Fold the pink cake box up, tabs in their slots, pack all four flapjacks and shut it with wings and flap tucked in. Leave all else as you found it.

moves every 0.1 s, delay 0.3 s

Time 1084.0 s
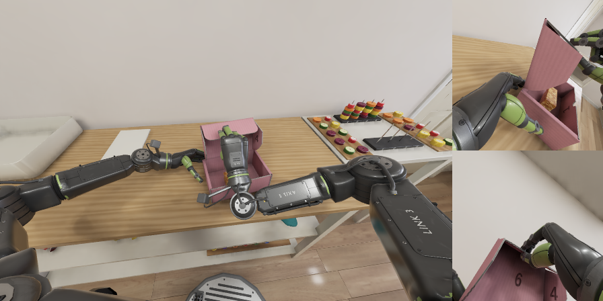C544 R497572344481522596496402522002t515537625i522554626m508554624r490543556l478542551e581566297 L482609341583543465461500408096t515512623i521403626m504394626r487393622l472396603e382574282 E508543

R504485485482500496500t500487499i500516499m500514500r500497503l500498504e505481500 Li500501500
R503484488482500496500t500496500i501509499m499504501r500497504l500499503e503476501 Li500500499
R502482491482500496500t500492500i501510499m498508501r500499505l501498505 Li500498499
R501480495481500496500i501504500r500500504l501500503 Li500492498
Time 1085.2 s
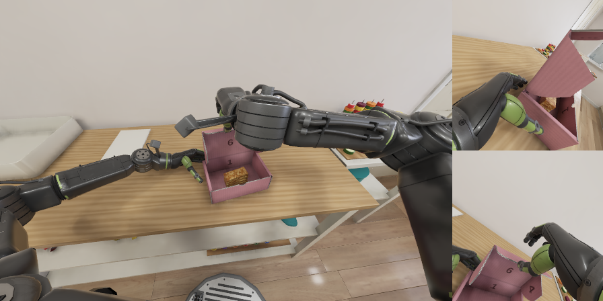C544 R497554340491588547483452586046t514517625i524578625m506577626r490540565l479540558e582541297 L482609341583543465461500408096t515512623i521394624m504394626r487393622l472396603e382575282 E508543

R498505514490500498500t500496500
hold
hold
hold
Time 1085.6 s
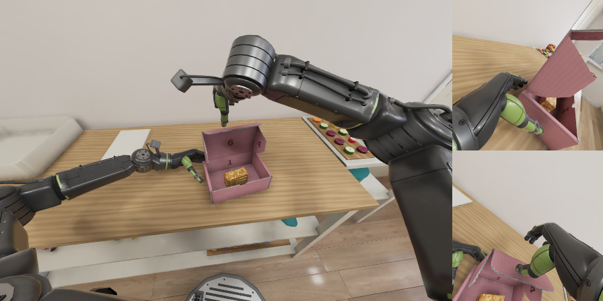C544 R496555349495597526481474595060t515509625i524584625m506584626r490540566l478539559e576539299 L482609341583542465461500408096t515512623i521394624m504394626r487393622l472396603e382575281 E508543

R502504497495496499500 L502499496500497500500
R502510497489492498500 L503499493500495500500
R502514498485493497500 L503499491500494500500
R502515497484497496500 L503499492501495500500
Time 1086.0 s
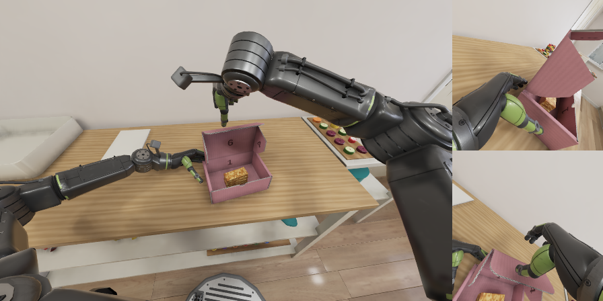C544 R496556348495597523478477595060t515509625i524584625m506584626r490540566l478539559e576539299 L482609341584542466462500407096t515512623i521394624m504394626r487393622l472396603e381574281 E508543

R501515496483500495500 L502499495501497500500
R501515496483500495500 L502499497500499500500
R501515495485500495500
R502515495488500496500t500501500i500499500m500499500
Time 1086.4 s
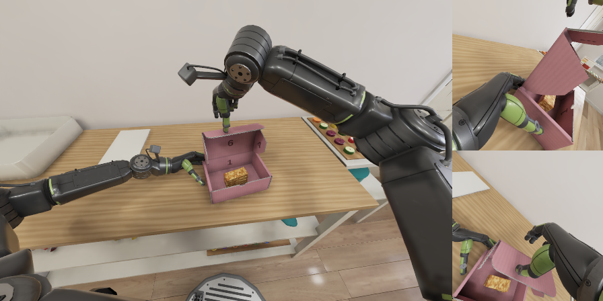C544 R496563347500600499472501596060t515509625i524584625m506584626r490540566l478539559e572541300 L483609338586543472469501405096t515512623i521394624m504394626r487393622l472396603e380573279 E508543

R503514494492500498500t500506499i500497500m500497499
R503513494t501513499i500494500m500493499r500500497l501501498
R503511493502500500500t501522497i499489499m500489498e508505499
R503510493506500501500t502523496i499488499m500488498r500500497l501501497e513506498
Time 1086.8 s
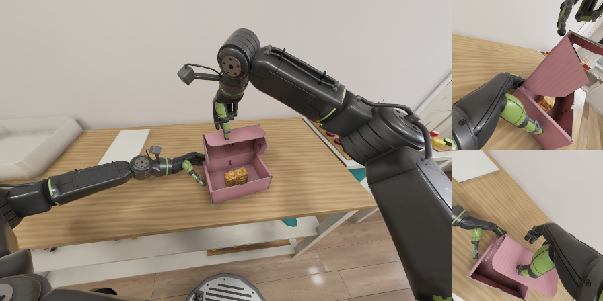C544 R497569344505598480473521594058t515510624i524583625m506583625r490540566l478539559e568543301 L484609338586542472469501405096t515512623i521394624m504394626r487393622l472396603e380573279 E508543

R503509492508500502500t500496501i500500501m500501501r500500502l500500502e514507498
R504510491510501503500i501503501m500503502r500500502l500500502
R505511488513501504500t499487502m500505502r500500502
R505511485515500505500i501500500m500499500r500500501l500499501
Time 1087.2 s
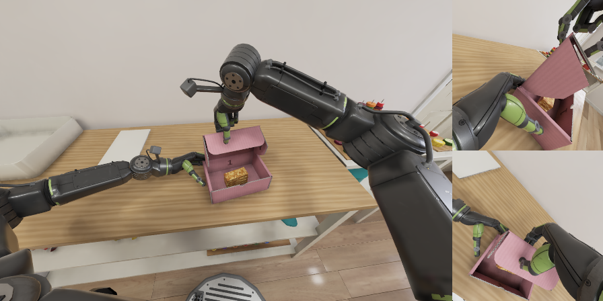C544 R498574342504599486472514595032t516526623i523574625m506573624r490540563l479540557e573545301 L484609338586542472469501405096t515512623i521394624m504394626r487393622l472396603e380573279 E508543

R505511483515500505500i500499500m500499500r500500501
R506510483516500505500t500502500
R505511484516500505500t501511499i499496499m500497499r500500499l500500499
R505511484516500505500r500500498l501501498
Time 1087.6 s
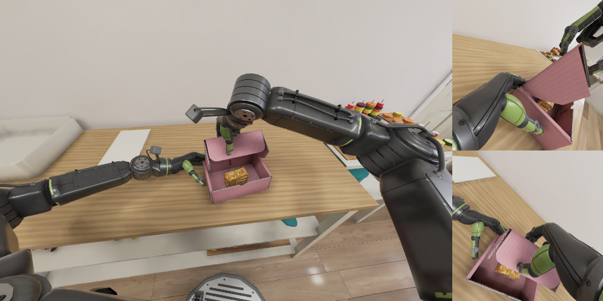C544 R499578337498600507473493596049t515513625i524577626m506577625r490540566l479539560e581550298 L484609338586542472469501405096t515512623i521394624m504394626r487393622l472396603e380573279 E508543

R505512485516500504500r500500497
R505512486515500504500t501507499m500496499l500501498
R504513487515500505500r500501498l500500498e511517494
R504512488514500505500i500496500r500501498
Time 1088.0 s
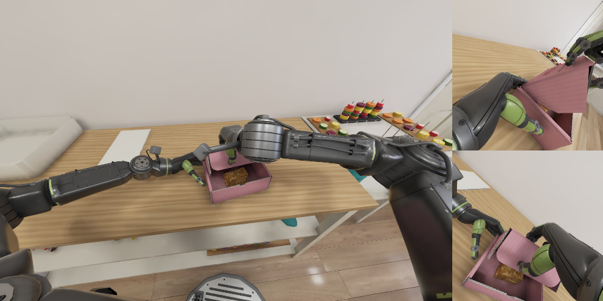C544 R501583332492595530474469591044t515518624i524576625m507577625r490540564l479540558e588557296 L483609338586542472469501405096t515512623i521394624m504394626r487393622l472396603e380573279 E508543

R503508492509500503500l500500498
R501503496t500504500r500500498
Ri500497500l500501498
Rm500498500r500501498
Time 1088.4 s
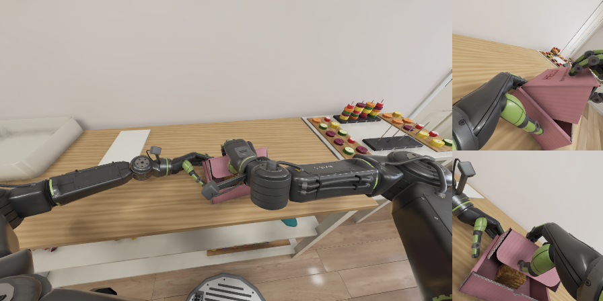C544 R502587328486587547476451584042t515519624i524576625m507576625r490541562l479540556e591563293 L483609338586542472469501405096t515512623i521394624m504394626r487393622l472396603e380573279 E508543

R501501499t500502500i500499500m500499500
R501506496503501500500t500501500r500500501
R502512494507502500500t500499500i500501500m500501500l500499501
R501514493508507498500
R500514494508511496500t500501500
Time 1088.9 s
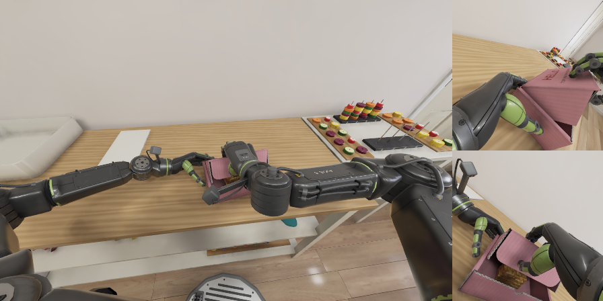C544 R502588328486587548476450583043t515518625i524576626m507576625r490542559l478541554e591565293 L483609338586542472469501405096t515512623i521394624m504394626r487393622l472396603e380573279 E508543

R500511495509510498500m500499500e476512508
R501509496510505501500i500499500e488509503
R502508496511503502500t501502500e494509501
R502507496509502502500t502500500i500501500m500501500
